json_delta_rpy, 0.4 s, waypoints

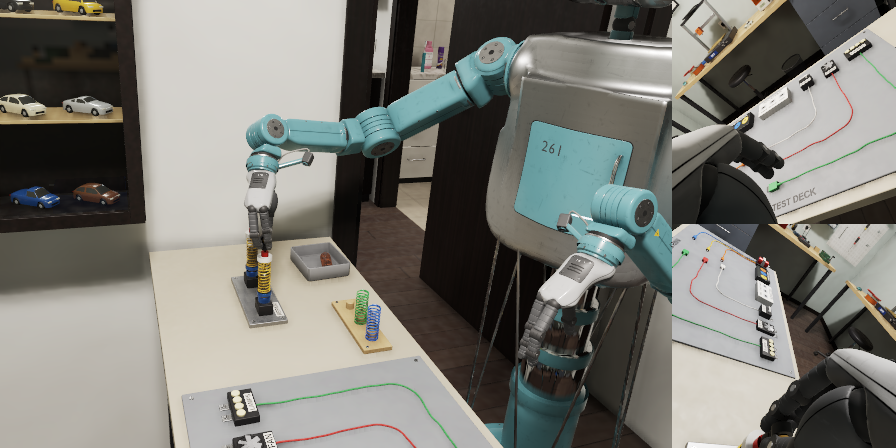R 555 -373 168, -3 9 -100, 77 63 4, 3, tips 15 36 124, 24 52 126, 7 56 125. L 402 162 173, 0 0 -100, -100 0 0, 96, tips 15 12 123, 21 -106 124, 4 -106 125. Base. Camera 1147 507 645, -61 -69 -38, -76 64 6

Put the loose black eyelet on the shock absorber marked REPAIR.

{"right": {"position": {"x": -0.4, "y": -0.2, "z": -2.8}, "rotation": {"roll": -0.2, "pitch": -0.2, "yaw": -6.1}, "grip": 0.00, "thumb": {"thumb_x": 3.0, "thumb_y": 10.0, "thumb_z": -3.0}, "index": {"index_x": -2.0, "index_y": -6.7, "index_z": -2.7}, "middle": {"middle_x": -0.3, "middle_y": -3.8, "middle_z": -1.6}}, "base": {"forward": -0.1, "left": -0.5, "turn_left": 0.0}}
